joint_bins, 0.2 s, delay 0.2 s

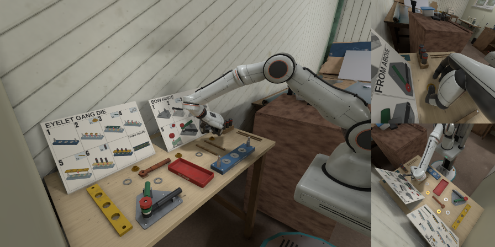R joints -16 50 72 -69 101 132, 704 -1 41, 27 -25 -93, -62 -79 3, 12, tips 24 41 154, 25 89 156, 9 61 105, -14 57 93, -30 55 84. Torso joints 510. Base. Camera 81 828 546, 66 -64 -39, -71 -71 -2

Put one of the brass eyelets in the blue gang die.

128 128 128 128 128 128 24 128 128 128 128 128 128 128 128 128 128 128 128 128 128 128 128 128 128 128
